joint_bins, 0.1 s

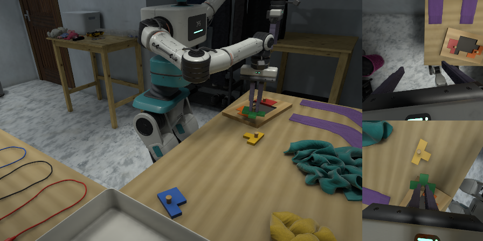R joints 76 35 -76 102 -100 99 -29, 453 -146 76, 0 -1 -100, -100 -6 1, 14. L joints -30 136 36 101 128 -80 34, 435 293 248, 0 0 -100, 0 -100 0, 128. Torso joints 348. Base. Camera 611 -1131 504, -39 80 -45, 90 43 -1

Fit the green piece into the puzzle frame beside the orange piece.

129 113 127 123 125 130 157 0 128 128 128 128 128 128 128 255 128 128 128 128
